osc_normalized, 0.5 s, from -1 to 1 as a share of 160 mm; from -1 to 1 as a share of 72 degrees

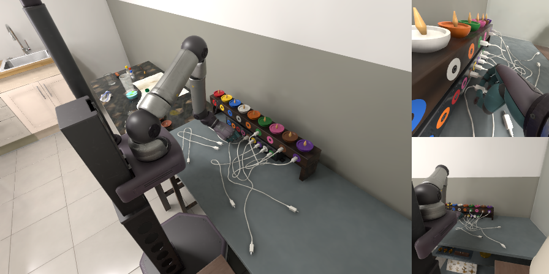R 496 51 27, 51 -15 -85, -1 -99 17, 2, tips 18 34 106, 18 57 108, 6 45 62, -10 44 55, -22 42 50. Base. Camera -40 -634 801, 35 67 -65, 82 -55 -13

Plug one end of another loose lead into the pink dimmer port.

[0.114, -0.010, 0.004, -0.004, 0.015, 0.028, 1.00, 0.000, 0.000, 0.000, 0.000, 0.000, 0.000, 0.000, 0.000, 0.000, 0.000, 0.000, 0.000, 0.000, 0.000, 0.000, 0.000, 0.000, 0.000]
